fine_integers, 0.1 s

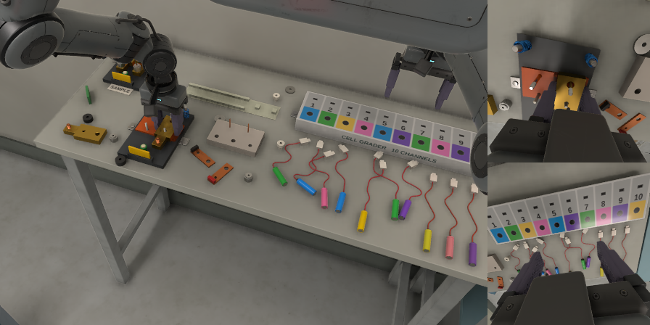R 367 -154 185, 0 0 -100, 0 -100 0, 94. L 235 370 30, 0 0 -100, 0 -100 0, 41. Base. Camera -435 -39 819, 61 20 -77, 33 -94 2
36693,-15372,18476,-31415,-1,-3,9400,23471,37025,2982,31391,-77,2,4123,0,0,0

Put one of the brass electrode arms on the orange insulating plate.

36671,-15377,18510,-31415,-2,-1,9400,23453,37027,2892,31345,-72,27,5623,1,20,0
